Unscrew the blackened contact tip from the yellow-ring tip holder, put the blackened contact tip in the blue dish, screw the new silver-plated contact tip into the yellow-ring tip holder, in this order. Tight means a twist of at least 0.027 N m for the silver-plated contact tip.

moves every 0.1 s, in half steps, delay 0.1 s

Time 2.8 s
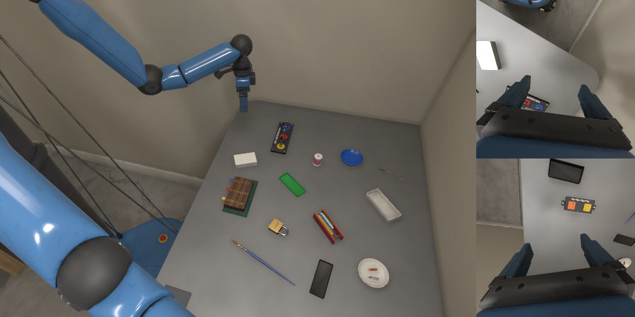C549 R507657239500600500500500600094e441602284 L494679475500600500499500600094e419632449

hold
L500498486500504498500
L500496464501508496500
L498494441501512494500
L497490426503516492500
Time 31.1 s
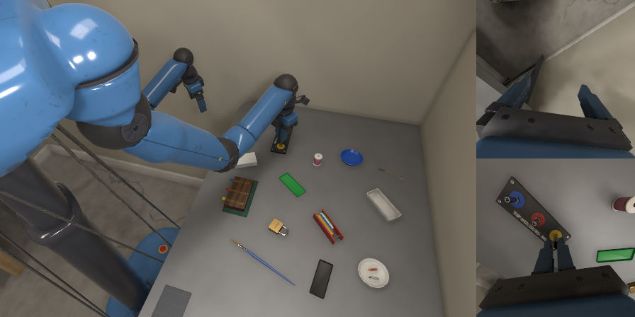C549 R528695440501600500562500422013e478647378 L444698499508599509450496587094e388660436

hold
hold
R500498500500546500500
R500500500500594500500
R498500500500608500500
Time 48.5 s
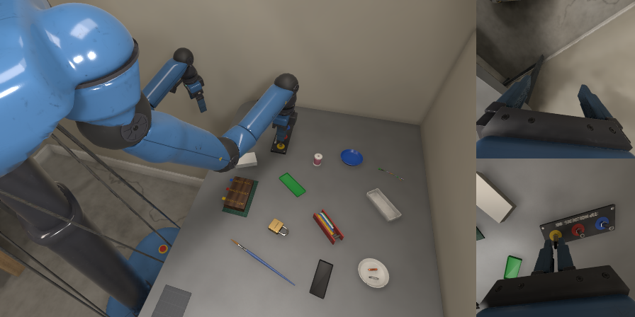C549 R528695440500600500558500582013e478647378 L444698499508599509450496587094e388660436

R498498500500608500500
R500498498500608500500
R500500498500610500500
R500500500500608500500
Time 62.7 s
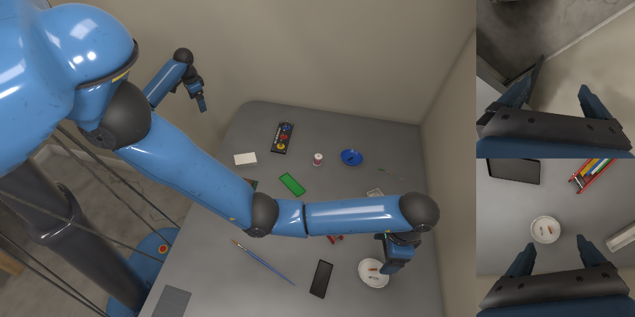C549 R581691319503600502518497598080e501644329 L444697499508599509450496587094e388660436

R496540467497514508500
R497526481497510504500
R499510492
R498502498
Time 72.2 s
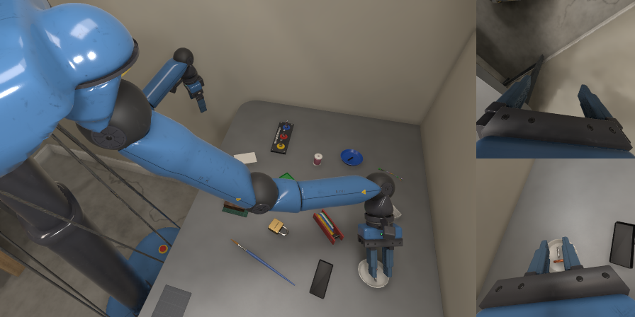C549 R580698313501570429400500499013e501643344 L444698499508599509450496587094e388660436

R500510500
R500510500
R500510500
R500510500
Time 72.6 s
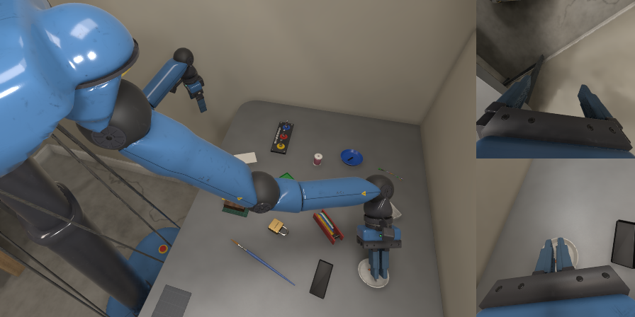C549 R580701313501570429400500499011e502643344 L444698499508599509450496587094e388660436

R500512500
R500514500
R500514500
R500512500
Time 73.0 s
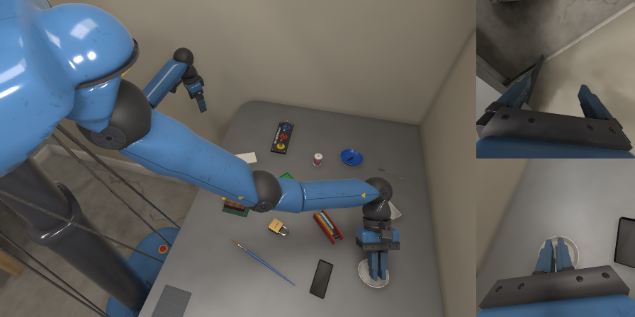C549 R580704313500570429400500499011e503642345 L444698499508599509450496587094e388660436

R500508500
R500506500
hold
hold
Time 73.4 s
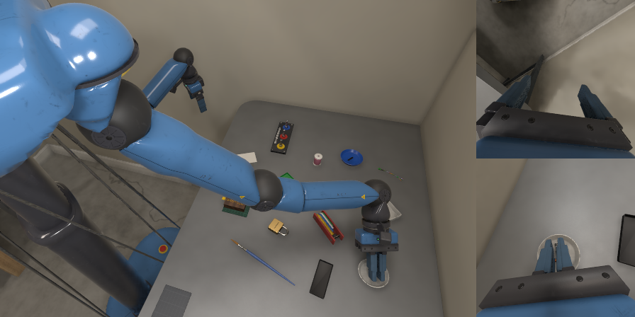C549 R580705313501570429400500499011e504641345 L444698499508599509450496587094e388660436

hold
hold
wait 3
R498500500
hold
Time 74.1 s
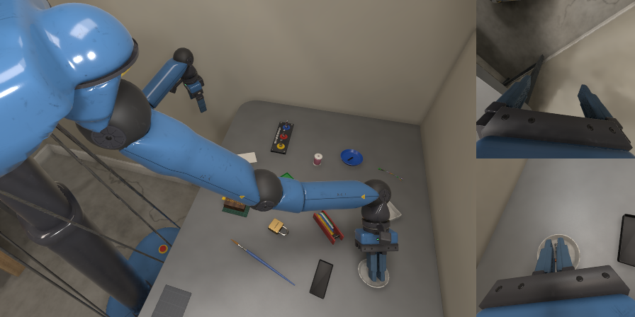C549 R580705313501570429400500499011e503642345 L444698499508599509450496587094e388660436

R500500500
hold
hold
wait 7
R502500500500500500489
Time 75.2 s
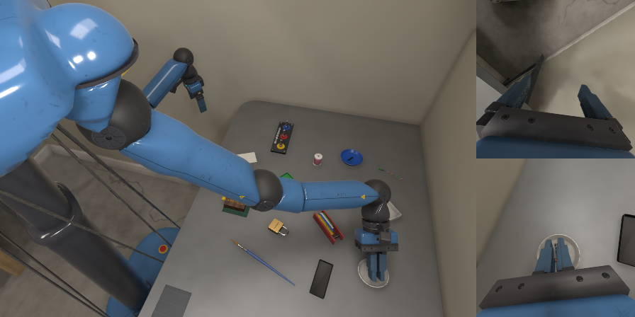C549 R580705313501570429400500499011e504641345 L444698499508599509450496587094e388660436

hold
R500500500
hold
hold
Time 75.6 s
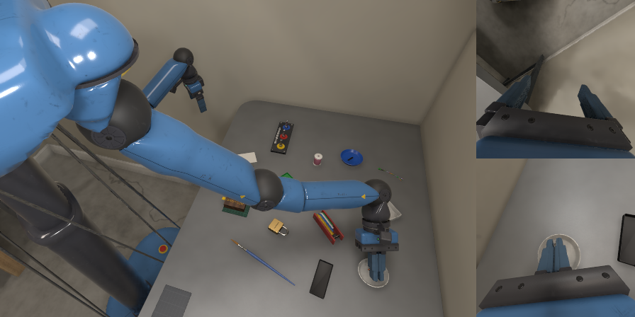C549 R580705313501570429400500499005e504641345 L444698499508599509450496587094e388660436

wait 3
R500498500502500500500
R500492500504500499500
R500474500509502493500
R502456502515502486500
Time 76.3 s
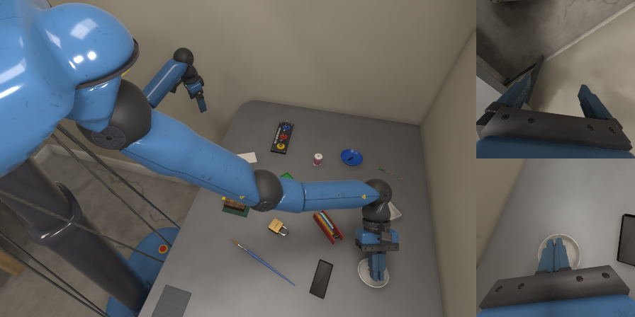C549 R580704313501572431400501499005e501643344 L444698499508599509450496587094e388660436

R501442506519504483500
R498436510523506482500
R491444527525506482500
R481460550525506482500
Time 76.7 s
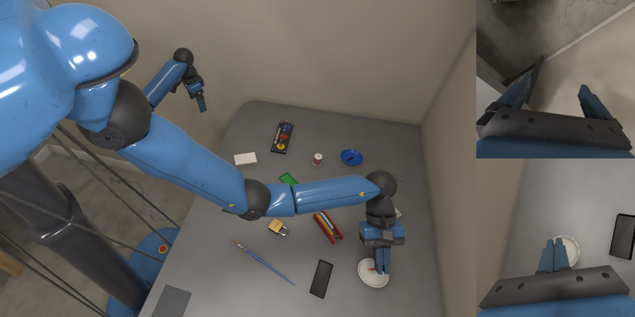C549 R580691315510582443401514504005e494649341 L444698499508599509450496587094e388660436

R470478576527508482500
R461490595529508485500
R456494602529508487500
R454496604529508485500
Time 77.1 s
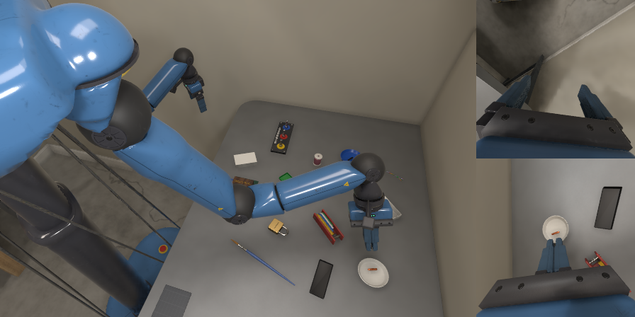C549 R573687333519590461404525513005e484654344 L444698499508599509450496587094e388660436

R455496606529508485500
R455496604528508489500
R455496604530508489500
R457496606532508489500
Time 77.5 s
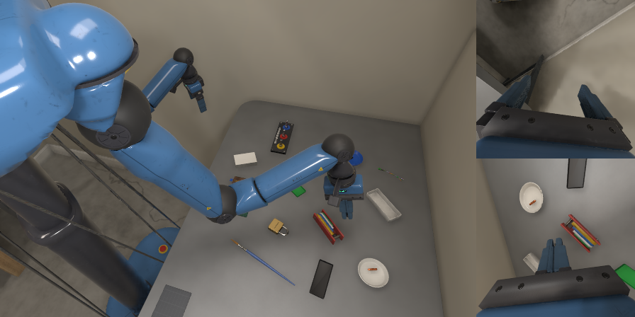C549 R563685356527594479408532525005e474659347 L444698499508599509450496587094e388660436

R457498604530508491500
R456498602530508491500
R455498604532508491500
R455500606532508491500
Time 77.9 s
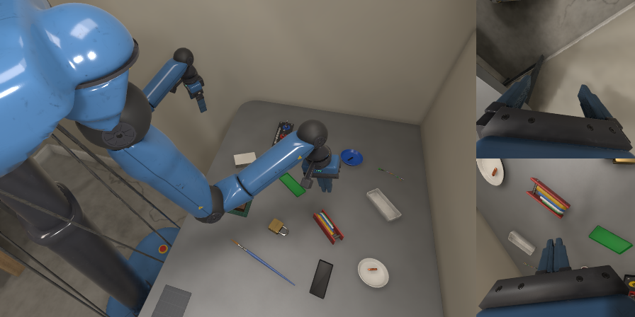C549 R553684379534594499413531538005e466661348 L444698499508599509450496587094e388660436

R455500606532508493500
R455500606533508496500
R455500608533508496500
R455500608533506496500
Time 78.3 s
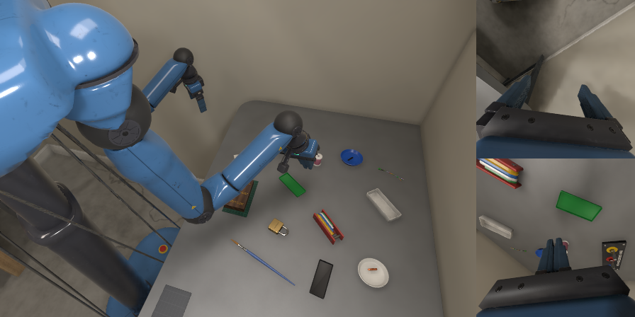C549 R543684402539590519417525550005e459662349 L444698499508599509450496587094e388660436

R453500606535506496500
R454500604535506498500
R457512596533506500500
R465524585533506500500
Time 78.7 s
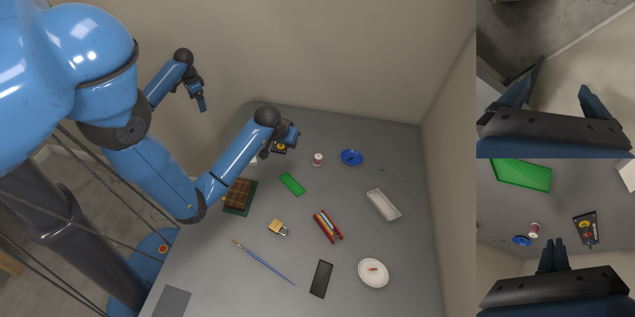C549 R533684425543582539420513559005e455663349 L444698499508599509450496587094e388660436

R473534564531504499500
R480538543524502500500
R490528525516502501500
R496514511
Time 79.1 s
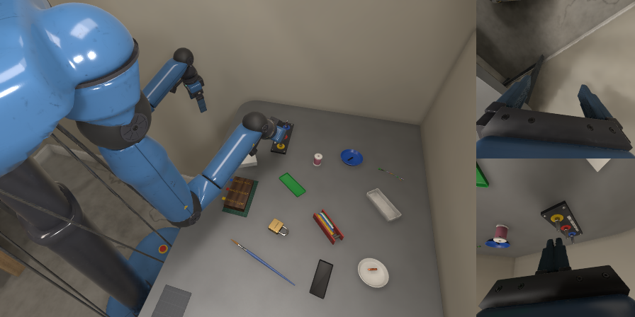C549 R528691438544573553422501563005e451664346 L444698499508599509450496587094e388660436

hold
hold
hold
hold
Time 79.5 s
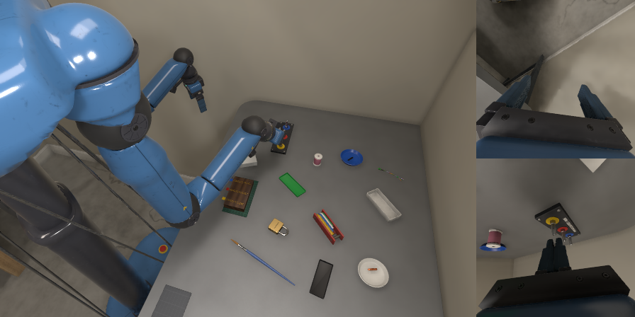C549 R527692439544572554422500563005e451664346 L444698499508599509450496587094e388660436

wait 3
R500502500
R500504500502500498500
R498508498
R498512498
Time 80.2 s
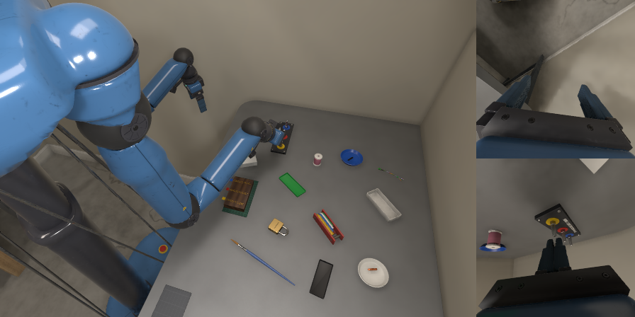C549 R527693439544571555422500563005e451664345 L444698499508599509450496587094e388660436

R500512498
R500510500500502500500
R500506500
R500504500
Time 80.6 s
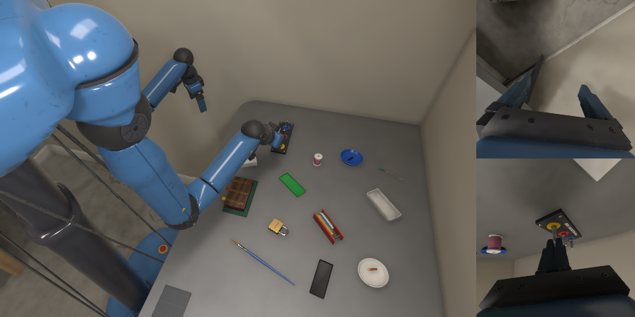C549 R527695438545571554423500564005e451664345 L444698499508599509450496587094e388660436

hold
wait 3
R498500500
R498502500
R498502500
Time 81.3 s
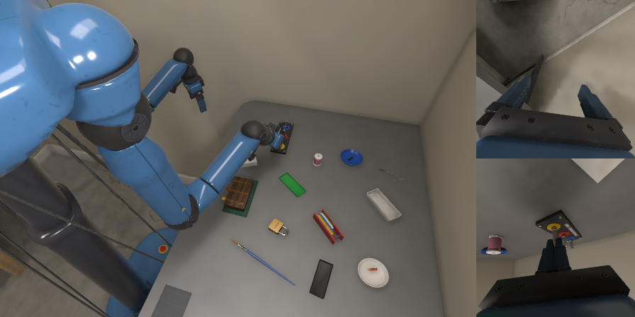C549 R527696438545571554423500564005e450664345 L444698499508599509450496587094e388660436

R498504500
R500504500
R500504500
hold
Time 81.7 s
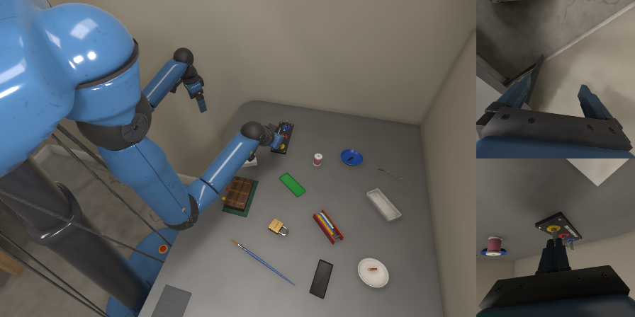C549 R527697438545571554423500564004e450664345 L444698499508599509450496587094e388660436

hold
hold
R500500500500500500511
hold
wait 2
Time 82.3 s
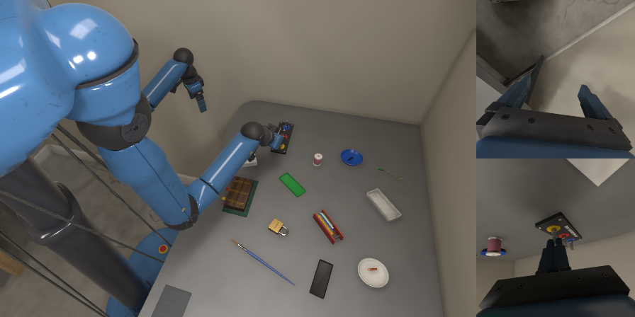C549 R527697438545571554423500564016e450664345 L444698499508599509450496587094e388660436

hold
hold
R500500500495500503500
R500500500488500510500
R502498502481500515500
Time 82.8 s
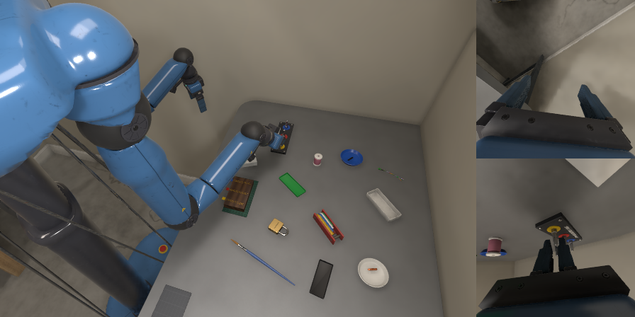C549 R527697438544573552423500564015e452663347 L444697499508599509450496587094e388660436

R504500503477500518500
R502500502474500522500
R502498502474500524500
R502496502474500522500
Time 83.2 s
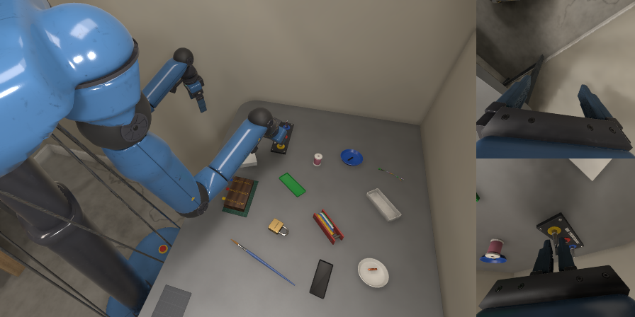C549 R528697439532587538423500564015e461660357 L444698499508599509450496587094e388660436

R502496500474500522500
R500496500474500522500
R502494502472500521500
R502494502472500521500
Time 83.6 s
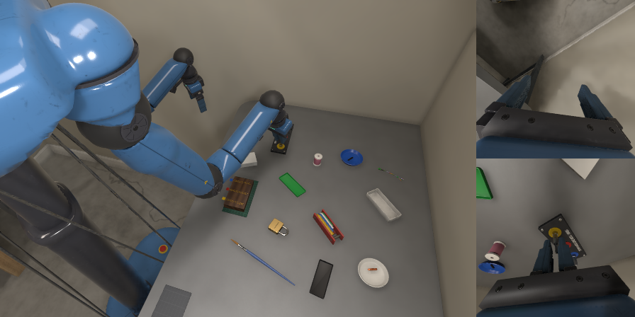C549 R528696439516597519423500564015e470654369 L444698499508599509450496587094e388660436

R500494500476500522500
R500496500478500519500
R500496500486500510500
R500496500493492505500
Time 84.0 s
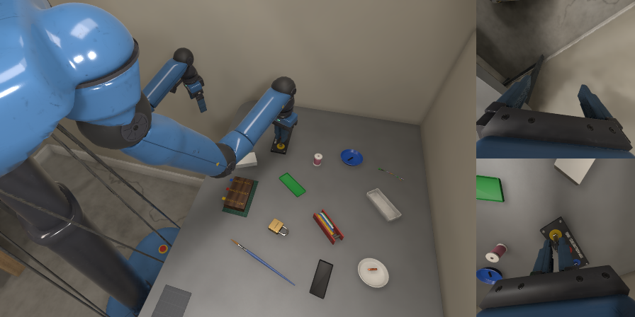C549 R528695440502600502423500564015e477648378 L444698499508599509450496587094e388660436

R500498500498452502500
R500498500500412500500
R498500500500396500500
R500500500500392500500
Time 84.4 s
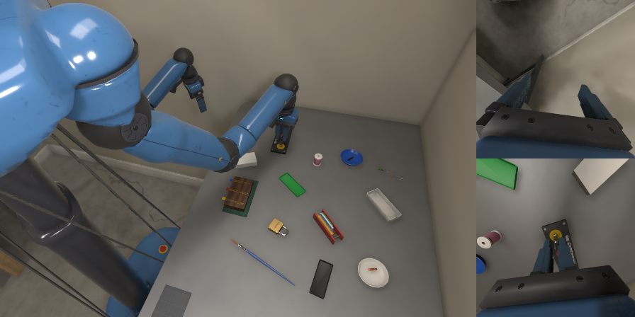C549 R528695440500600500403500523015e478647378 L444698499508599509450496587094e388660436

R500500500500390500500
R500500500500392500500
R498500500500392500500
R500498498500392500500
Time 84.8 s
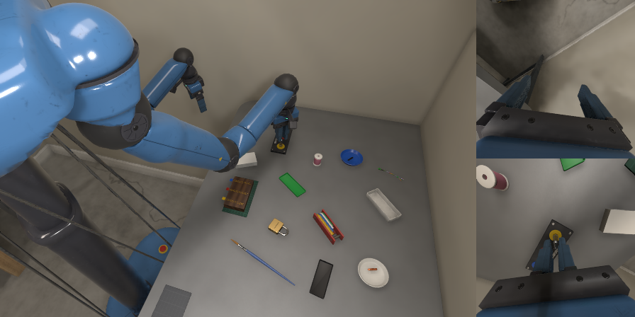C549 R528695440500600500418500443015e478647378 L444698499508599509450496587094e388660436

R500498498500392500500
R500500500500392500500
R500500500500392500500
R500500500500392500500
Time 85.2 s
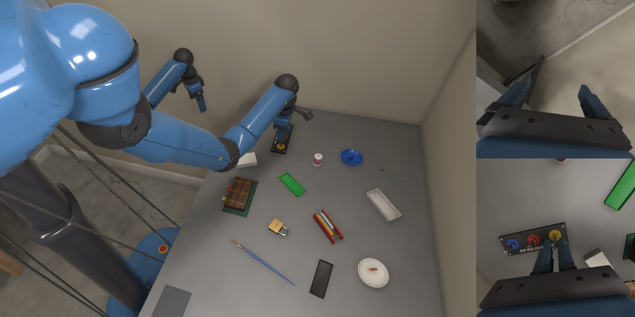C549 R528695439500600500486500401015e478647378 L444698499508599509450496587094e388660436

R500498500500392500500
R498498500500398500500
R498500500500438500500
R500500500500478500500
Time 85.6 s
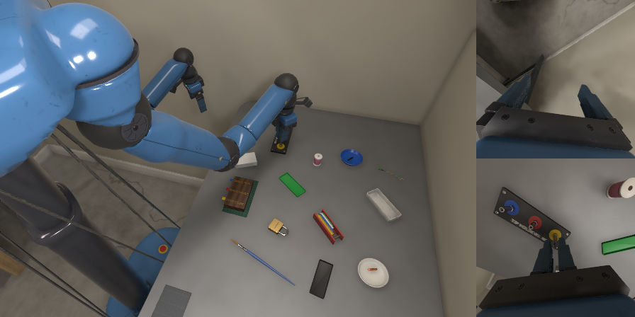C549 R528695439500600499559500419015e478647379 L444698499508599509450496587094e388660436

hold
hold
hold
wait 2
R500498500502500500500
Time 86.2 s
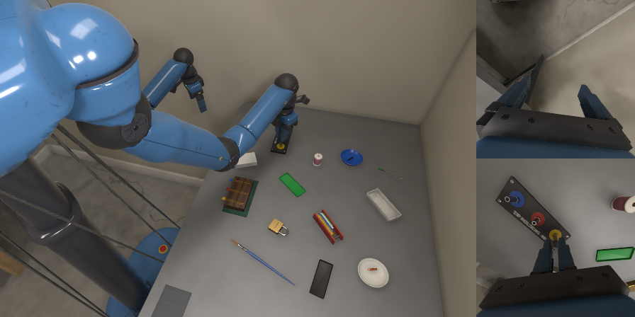C549 R528695440500600499562500422015e478647379 L444698499508599509450496587094e388660436

R502498500502500500485
hold
hold
hold
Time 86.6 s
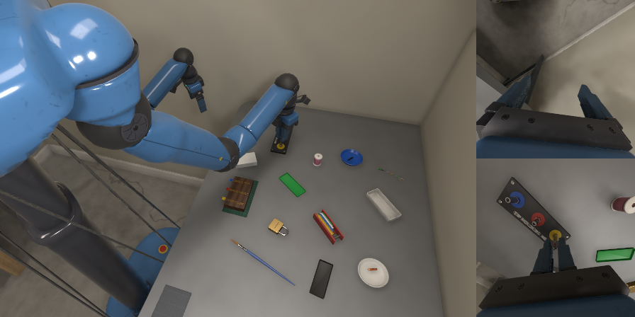C549 R529695440500600500562500422013e478647378 L444698499508599509450496587094e388660436

hold
hold
hold
hold
R500500498500508500500
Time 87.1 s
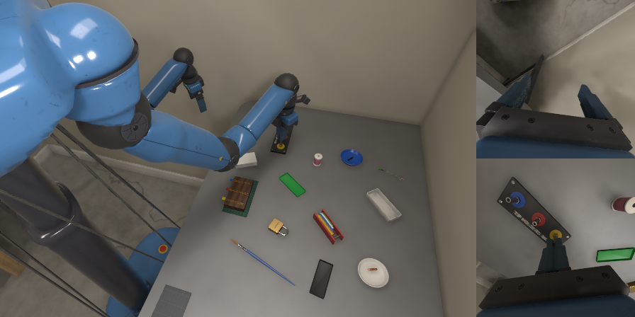C549 R528695440500600500562500422004e478647378 L444698499508599509450496587094e388660436

R500500498500544500500
R500502500500582500500
R500502500500598500500
R500502500500600500500
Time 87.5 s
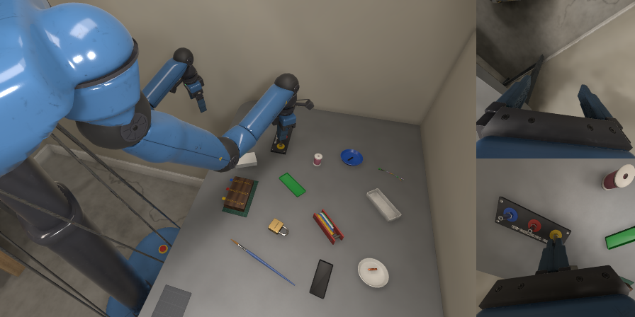C549 R528695440500600501514501401004e478647378 L444697499508599509450496587094e388660436

R500500500500600500500
R500500500500602500500
R500500500500602500500
R500500500500602500500
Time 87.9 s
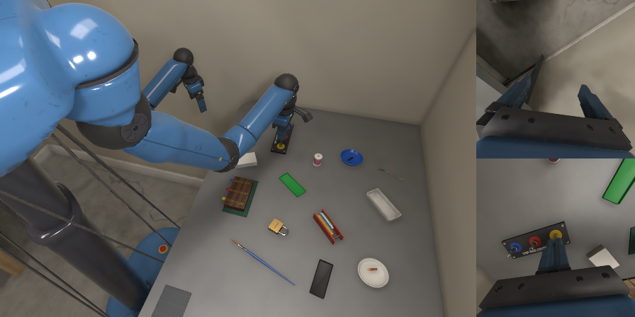C549 R528695440500600500441500419004e478647378 L444698499508599509450496587094e388660436

R500500500500602500500
R500500500500600500500
R500500500500600500500
R500500500500602500500
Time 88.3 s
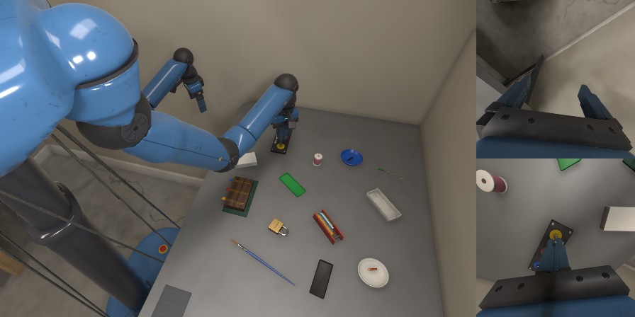C549 R528695440500600500401500484004e478647378 L444698499508599509450496587094e388660436

R502500500500602500500
R502500500500602500500
R502500500500602500500
R502500500500600498500
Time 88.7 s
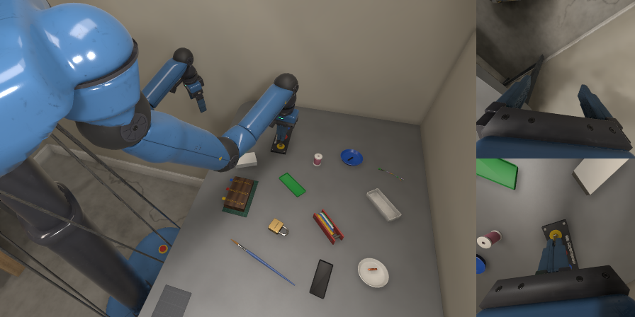C549 R528695440500600500419500559004e478647379 L444697499508599509450496587094e388660436

R502500500500600498500
R502500500500602500500
R502500498500602500500
R502500498500602500500
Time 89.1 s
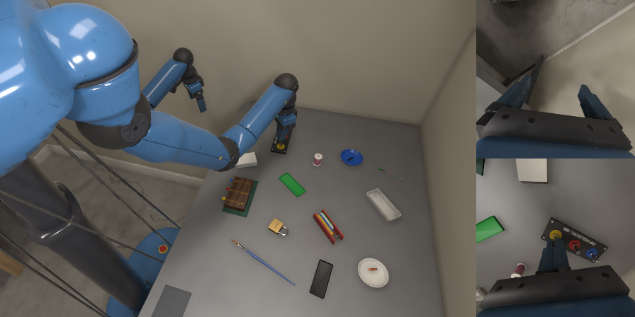C549 R528695440500600499484501599004e478646379 L444698499508599509450496587094e388660436

R502500498500602500500
R502500498500602498500
R502500498498600498500
R502500498500600500500
